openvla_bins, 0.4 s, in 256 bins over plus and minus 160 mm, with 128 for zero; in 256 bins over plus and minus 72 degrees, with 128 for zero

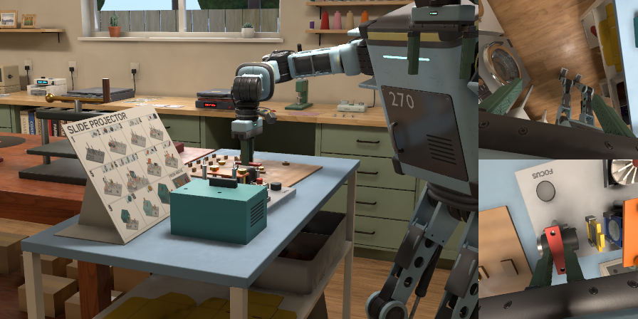R 24 3 1743, 0 98 22, -44 20 -88, 19. L 382 -171 1157, 0 98 22, -56 -18 81, 110. Base. Camera 1282, 0 -98 -22

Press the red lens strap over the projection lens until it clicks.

128 140 131 128 128 128 1 128 128 128 128 128 128 255 128 128 128
